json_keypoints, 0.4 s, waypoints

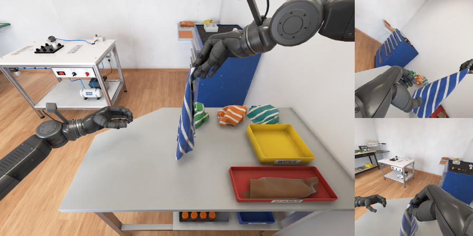R 494 -51 381, -3 59 -81, 98 17 8, 0, tips 14 42 124, 23 51 126, 4 48 125, -13 47 122, -28 49 109. L 497 179 199, -17 -98 -9, -98 17 0, 36, tips 15 -21 124, 21 -73 125, 4 -72 125, -13 -73 122, -27 -75 109. Base. Head 0 40. Camera 103 1 574, 73 0 -68, 0 -100 0
{"right": {"points": [497.9, -122.3, 477.2, 483.9, -53.1, 379.7, 503.5, -49.6, 381.4], "thumb": [14.4, 41.9, 124.2], "index": [22.6, 51.3, 126.0], "middle": [4.1, 47.8, 125.2], "ring": [-12.7, 47.3, 121.6], "little": [-28.1, 49.0, 109.4]}, "left": {"points": [518.1, 297.0, 209.0, 469.6, 184.1, 198.5, 525.0, 174.3, 198.5], "thumb": [15.1, -21.3, 124.2], "index": [20.8, -72.7, 124.8], "middle": [4.0, -72.4, 124.9], "ring": [-12.5, -73.3, 121.5], "little": [-27.2, -74.7, 109.4]}, "base": [0.0, 0.0, 0.000], "head": [0.001, 0.697]}

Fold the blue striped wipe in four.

{"right": {"points": [499.0, -116.4, 481.3, 484.4, -53.3, 379.8, 503.9, -49.3, 381.4], "thumb": [17.7, 63.9, 114.2], "index": [19.7, 36.7, 119.7], "middle": [4.3, 42.6, 122.2], "ring": [-12.7, 47.5, 121.6], "little": [-28.0, 49.9, 109.4]}, "left": {"points": [518.2, 297.0, 209.0, 469.4, 184.2, 198.5, 525.3, 174.3, 198.5], "thumb": [15.0, -21.1, 124.3], "index": [20.9, -73.0, 125.3], "middle": [4.2, -72.9, 125.0], "ring": [-13.2, -73.3, 121.6], "little": [-27.2, -74.9, 109.4]}, "base": [-0.1, 0.0, 0.000]}
